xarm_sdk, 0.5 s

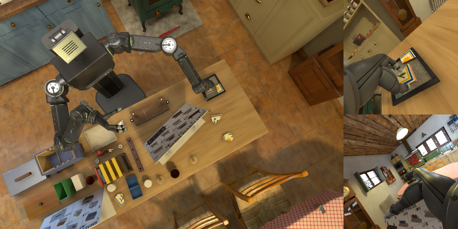R 489 -23 1331, 37 92 -11, 90 -33 29, 81, tips 13 -10 103, 18 89 104, 3 90 105, -11 90 102, -24 88 86. L 600 512 915, -1 -1 -100, -14 -99 1, 22, tips 14 -15 104, 14 -62 105, 5 -38 53, -9 -36 47, -18 -35 43. Base. Camera 741 57 2203, -13 11 -98, 66 76 0
right.set_servo_cartesian([489.0, -23.3, 1330.7, 111.2, -71.8, 137.9])
right.set_gripper_position(850)
right.move_thumb(12.5, -10.4, 103.3)
right.move_index(17.7, 89.0, 104.3)
right.move_middle(3.3, 89.6, 105.3)
right.move_ring(-10.5, 89.9, 102.2)
right.move_little(-23.6, 87.9, 85.8)
left.set_servo_cartesian([600.4, 512.4, 914.7, 179.5, 0.4, -8.3])
left.set_gripper_position(236)
left.move_thumb(13.6, -14.7, 104.2)
left.move_index(13.7, -61.6, 105.2)
left.move_middle(5.2, -37.7, 53.2)
left.move_ring(-8.8, -35.7, 47.0)
left.move_little(-18.4, -35.2, 42.7)
base.move(0.0, 0.0, 0.0)

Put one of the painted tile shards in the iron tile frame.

right.set_servo_cartesian([488.8, -23.9, 1330.5, 110.9, -71.8, 138.2])
left.set_servo_cartesian([626.0, 518.5, 904.5, 179.9, 0.1, -3.9])
left.set_gripper_position(78)
left.move_thumb(15.5, -36.6, 98.5)
left.move_index(15.7, -40.6, 99.2)
left.move_middle(5.2, -37.2, 53.9)
left.move_ring(-9.0, -35.9, 47.0)
left.move_little(-18.1, -35.2, 42.6)
base.move(0.0, -0.1, 0.0)
